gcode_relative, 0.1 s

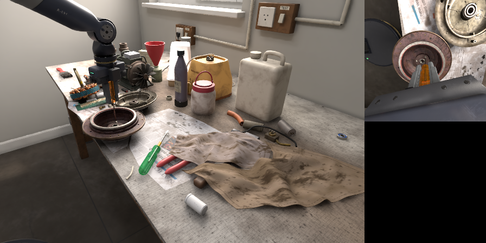R 587 50 127, 0 0 -100, 96 29 0, 19. Base. Camera 356 -702 461, 50 71 -49, 82 -57 0

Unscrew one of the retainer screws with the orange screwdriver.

G91 G1 X0.0 Y0.0 Z0.0 A-0.1 B0.0 C-12.7 S0.3
